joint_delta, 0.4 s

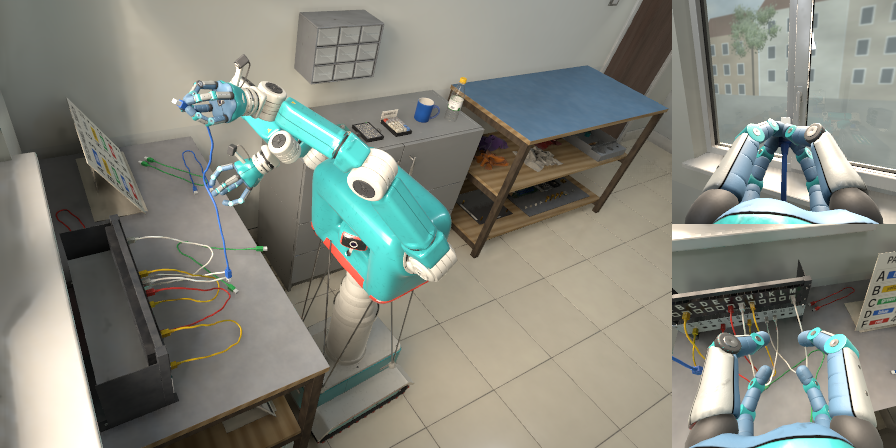R joints 125 59 -76 125 77 -101 -121, 459 -165 329, 76 -21 -61, -60 -57 -56, 46, tips 0 -30 123, 29 0 124, 0 30 123, -30 0 123. L joints 155 13 -110 42 58 -67 -144, 578 -29 687, 94 23 27, -3 -72 70, 4, tips 0 4 121, 6 0 122, 0 -14 122, -17 0 122. Torso joints 293. Base. Camera 876 798 1164, -50 -57 -66, -82 55 14

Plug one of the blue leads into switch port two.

R500500500500500500500501t500500500i500500500m500500500r500500500 L500500500500500500500496t500477481i465500466m498534472r536502471 B500500500
